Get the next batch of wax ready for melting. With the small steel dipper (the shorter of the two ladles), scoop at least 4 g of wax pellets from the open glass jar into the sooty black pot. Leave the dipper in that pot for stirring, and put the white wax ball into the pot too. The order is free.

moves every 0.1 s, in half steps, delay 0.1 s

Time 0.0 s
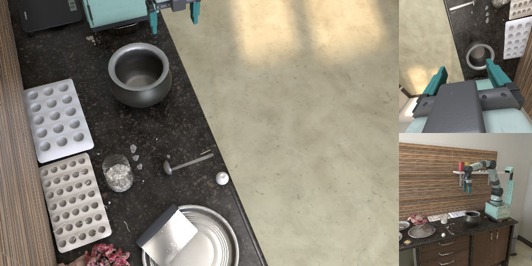C560 R489696437500600500406500467094e449625507

hold
R502502500
R508510496502498496500
R518522488504496492500
R530536479504494488500e521518474
R545552471504492482500e531526465
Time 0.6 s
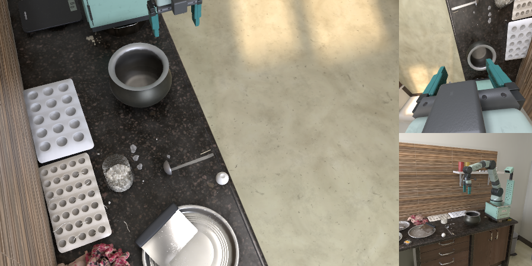C560 R492700435504600502406504465094e451627503

R555566463505490476500e537536457
R561578453503490474500e541544449
R565588445499490472500e547554445
R565598435495492472500e551564445
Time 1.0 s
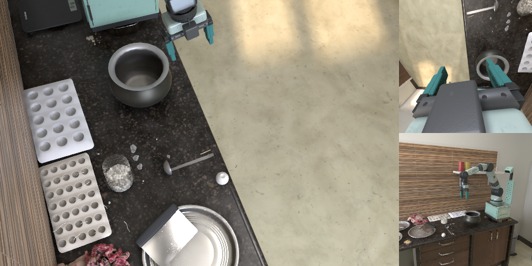C560 R506717425523597506412523458094e460636493

R562604427489494474500e555572447
R558614419483494476500e557582447
R550616417476494481500e557588455
R540618417472496485500e557592461
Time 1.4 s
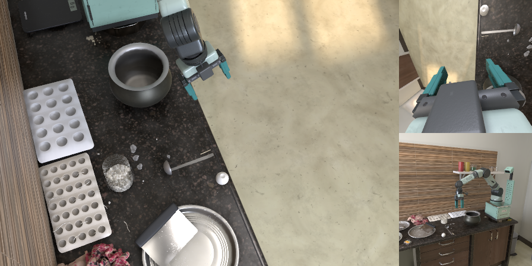C560 R516737412537593499418532452094e471653482

R530618419468496489500e555596469
R518614420466496495500e551596475
R510606426466496501500e544594483
R503596434466496505500e540588489
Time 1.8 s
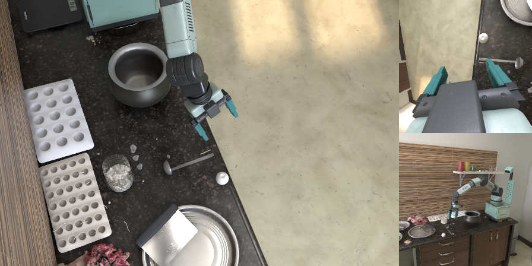C560 R522763393542588479422523442094e482673476

R499584446468496507500e534578495
R495572456472496507500e528570499
R493558464476496507500e522560500
R493546474480498508500e516546502
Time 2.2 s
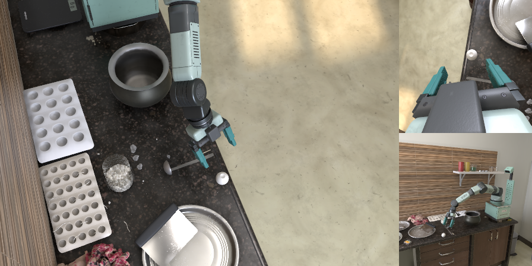C560 R522778385539585464423508436094e488689476

R496532482486498506500e512532502
R498518492e508518502
R498506496496500502500
R500500498498500500500
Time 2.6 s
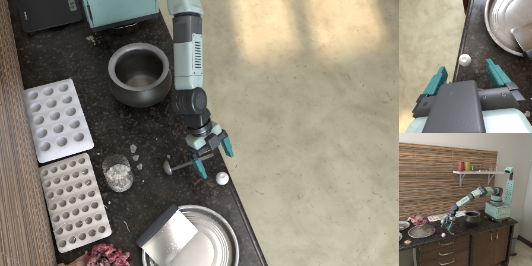C560 R521783381536583458424500435094e490694476

hold
hold
R506514494500500500468
R514530488
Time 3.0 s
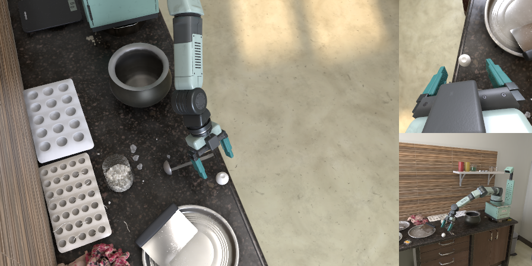C560 R521783381537583457424500435094e489695476

R520546482
R524548479
R522548478
R518542480
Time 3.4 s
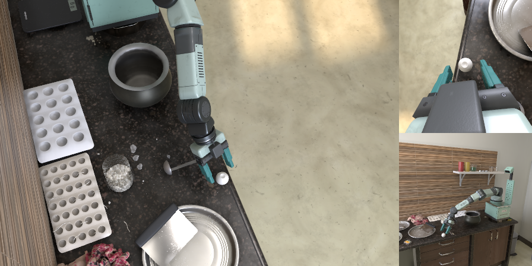C560 R526794377536583458424500435062e487708472

R514530484
R510522490
hold
R502504498
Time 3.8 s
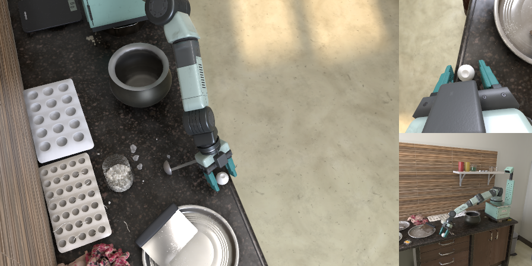C560 R529799375536583458424500435062e483717470

hold
hold
R500500500500500500460
R500500500500500500460
R500500500500500500460
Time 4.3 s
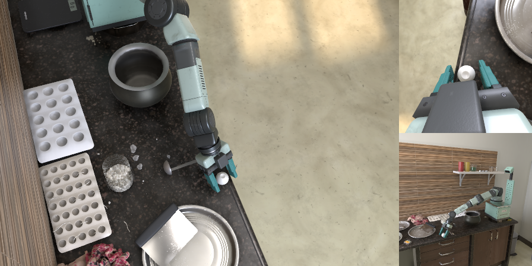C560 R529799375536583457424500435062e483717470

hold
R500500500500500500460
R500500500500500500490
R500500500500500500490
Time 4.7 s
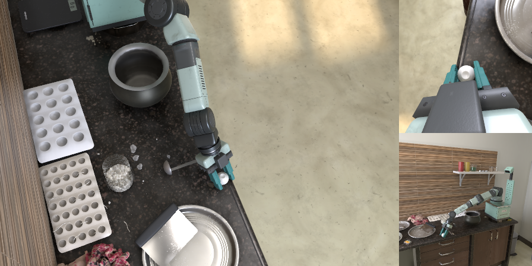C560 R529799375536583457424500435039e483717470

R500500500500500500490
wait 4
R498484500
R496466502
R488442504
R476430509502500502500e522424514
R462418519506500506500e522412520
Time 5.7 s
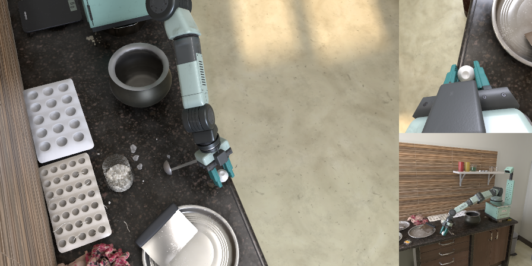C560 R526789375536583458424500435039e487705472

R449418529510498510500e519408524
R441422543514498514500
R435430557516496518500
R433438569518496520500
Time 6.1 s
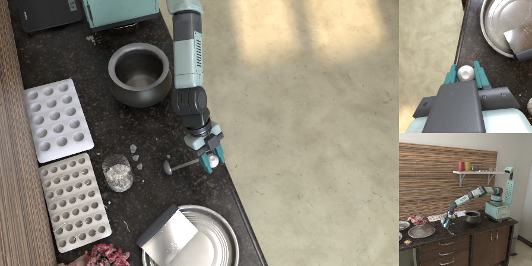C560 R514772384529589465425498434039e490686478

R430448575520496520500
R428454580518498520500e513436544
R430462583518498518500e515444546
R432466587518496518500e511448546
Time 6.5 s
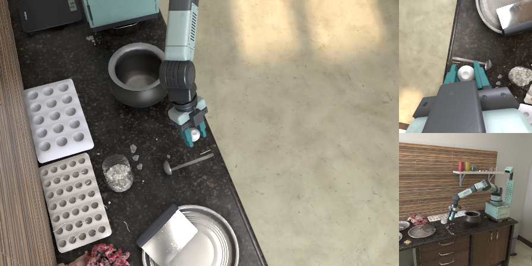C560 R502763398519595475427497432039e492671488

R430470589518496518500e507450544
R432474593518496518500e507454546
R432480595520496518500
R432484597520496518500
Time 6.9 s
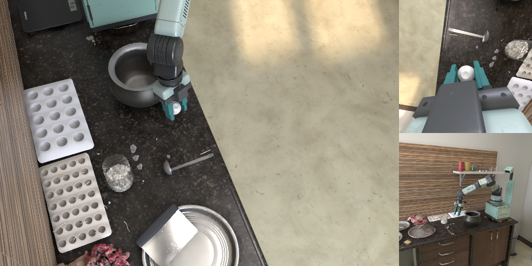C560 R487757417508599487429497429039e493661497

R432488597520496518500e505470542
R432492597520496520500e509478542
R432496597520498520500e509484538
R434504597522496520500e511492532
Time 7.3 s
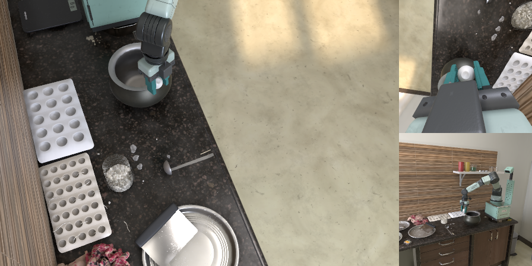C560 R473755437495600500432497427039e494655506

R436512595524496523500e515502524
R440528589524496523500e518514514
R450544575520496518500e520526502
R461562555514498512500e520538488
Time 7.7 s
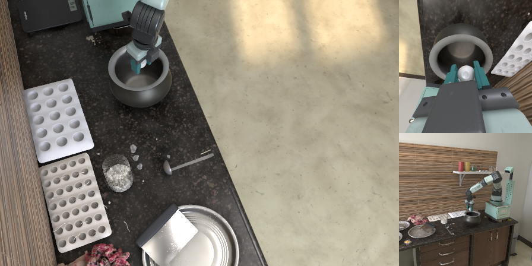C560 R461759456481597515434499425039e497657509

R471574537508498506500e517544476
R482580522e513548468
R490582512
R494580506
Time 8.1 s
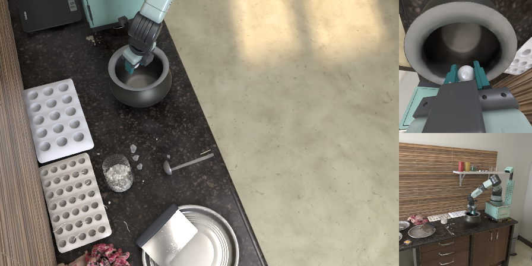C560 R455777464477595520435500424039e500667503

R496572502
R498566502e507546474
R500558500
R500548498
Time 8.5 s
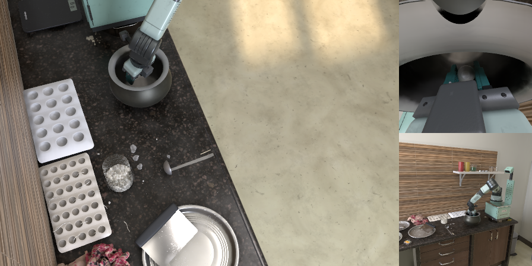C560 R454792464477595520435500424039e502676497

R500540498
R500528502
R500518500
hold
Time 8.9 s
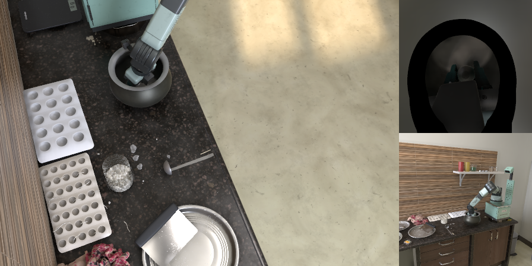C560 R454798464477595520435500424039e501681494

hold
R500500500
hold
R500500500500500500513
hold
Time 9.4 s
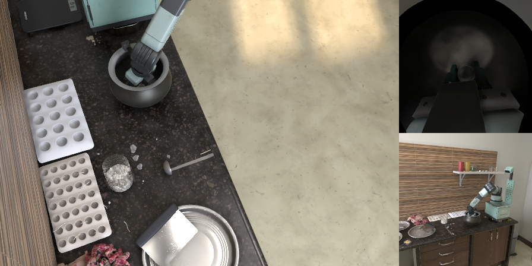C560 R454799464477595520435500424039e501681494

hold
hold
hold
hold
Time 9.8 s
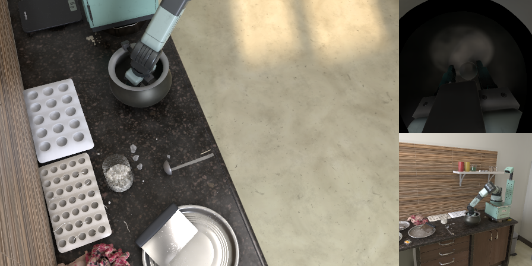C560 R454799464477595520435500424052e501681494

R500486500
R500468500
R502446500e501466524
R502430500
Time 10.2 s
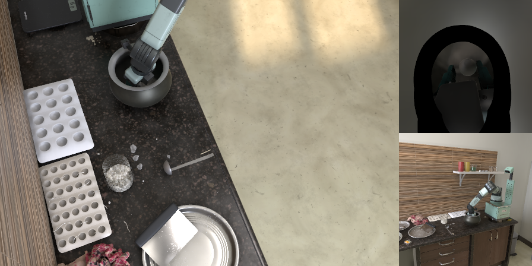C560 R455794464477595520435500424052e501676496

R502416498
R504410494e493444540
R512402488e493444544
R520406482502496500500e491448540
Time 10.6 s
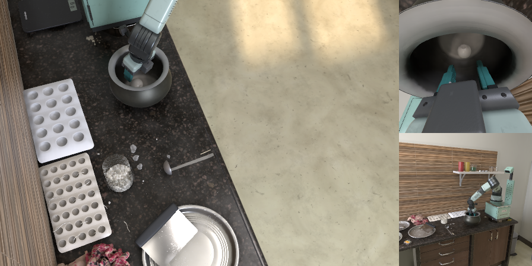C560 R455776463477595520435500424052e500664505

R535418465502486494500e485456526
R549442449500474488500e484470508
R568468429500464484500e484488488
R578492418500458482500e487506468
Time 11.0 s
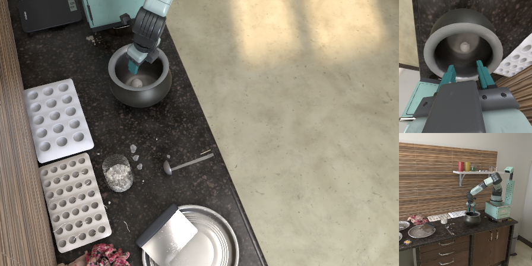C560 R466760453481597517449505414052e497657507

R586508410500456482500e491522456
R588516408498458482500e493534450
R588524408498460484500e493544446
R588528408496462484500e493552444
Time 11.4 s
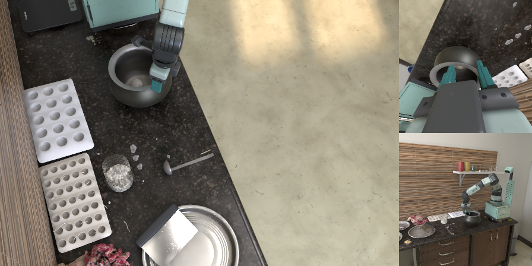C560 R482762436488598512475509404052e495664497

R590534408494462484500e491560440
R586538410494462484500e487568440
R586546408494460484500e483580436
R584552412492458484500
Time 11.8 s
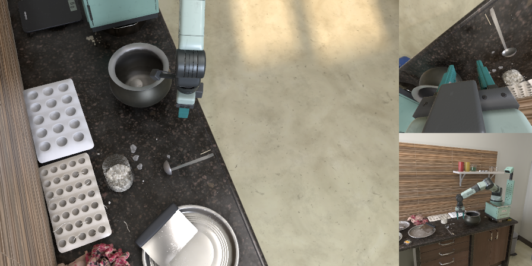C560 R500769417495600508504508400052e493678484

R578562420492458486500
R570568427492462486500
R551568445492470488500
R535558463494480492500
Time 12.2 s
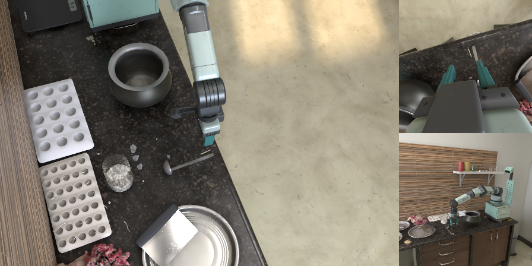C560 R516783400503600502534501406052e486700471

R520538478
hold
hold
R500502500500500498500
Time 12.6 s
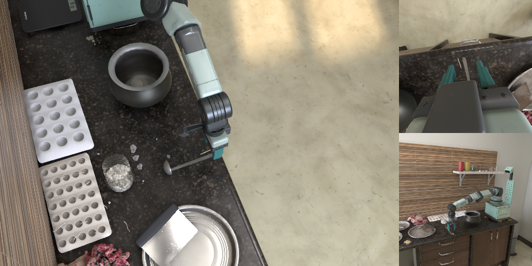C560 R519787398505600501538499407052e482709468

hold
hold
hold
R512512506500500496468
